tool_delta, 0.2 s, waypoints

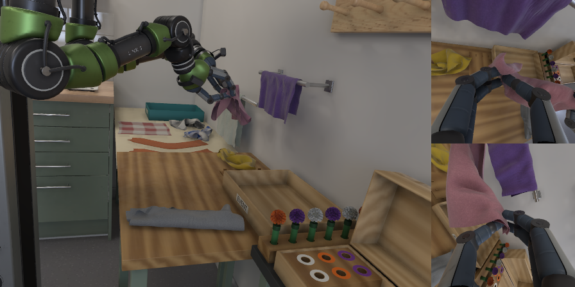R 49 128 958, 85 37 38, 45 -88 -13, 0, tips 0 -5 142, 12 7 145, -12 6 145. L 55 146 1132, 69 70 -18, 9 -34 -94, 0, tips 0 7 143, 12 -8 145, -12 -8 145. Camera 455, 3 28 96, 99 -10 0

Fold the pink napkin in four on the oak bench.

R500500493514496491500t500510495i500491496m500492497 L484495511498498498500t500489495i500509497m500508497
